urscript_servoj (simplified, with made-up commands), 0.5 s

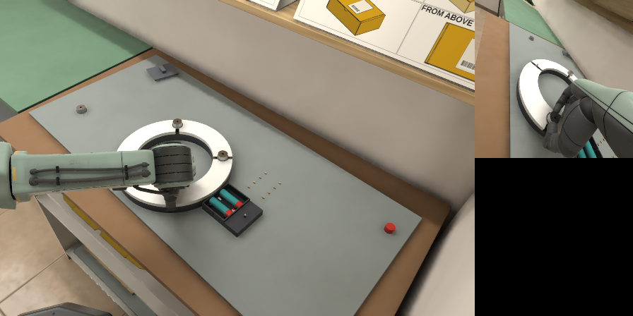R joints 29 4 76 38 -74 -87, 489 -86 808, 0 0 -100, 66 75 0, 11, tips 22 34 129, 24 75 131, 8 53 90, -13 48 79. Torso joints 825. Base. Camera 168 -549 1510, 53 45 -72, 68 -73 5
servoj([0.5094, 0.0617, 1.3293, 0.6559, -1.2973, -1.5106])
rq_move(230)
set_thumb([0.022, 0.034, 0.129])
set_index([0.024, 0.075, 0.131])
set_middle([0.008, 0.053, 0.090])
set_ring([-0.013, 0.048, 0.079])
set_torso([0.825])
set_base([0.000, 0.000, 0.0000])

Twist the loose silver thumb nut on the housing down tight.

servoj([0.4562, -0.0908, 1.4919, 0.5380, -0.9769, -0.9958])
rq_move(255)
set_thumb([0.023, 0.045, 0.124])
set_index([0.025, 0.065, 0.126])
set_middle([0.008, 0.052, 0.082])
set_ring([-0.013, 0.048, 0.073])
set_base([0.000, 0.000, 0.0001])
